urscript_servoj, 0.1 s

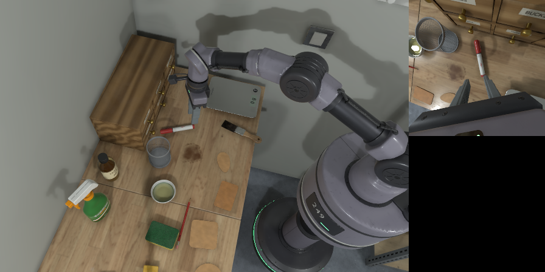R joints 62 64 53 -12 77 -71, 353 -524 102, 11 10 -99, -28 -95 -13, 38. Torso joints 220. Camera 699 5 1069, -30 -39 -87, -85 52 6
servoj([1.0820, 1.1145, 0.9249, -0.2162, 1.3507, -1.2468])
rq_move(167)
set_torso([0.220])

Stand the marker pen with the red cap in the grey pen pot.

servoj([1.0932, 1.1897, 0.8493, -0.1910, 1.3342, -1.2373])
